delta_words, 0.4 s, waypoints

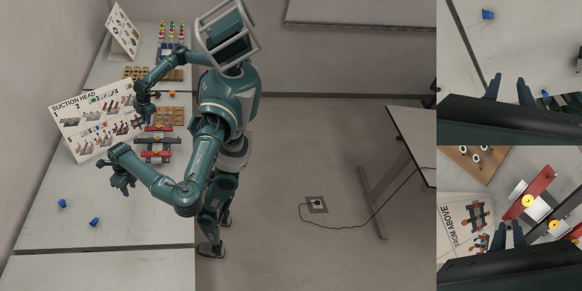R -300 996 1106, 0 100 0, 84 0 -55, 15. L -277 930 635, 0 100 0, 37 0 93, 34. Base. Camera 1970, 5 72 69, 100 -7 0

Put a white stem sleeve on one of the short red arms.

R down 10 tipaway 0 close 4 B500500500
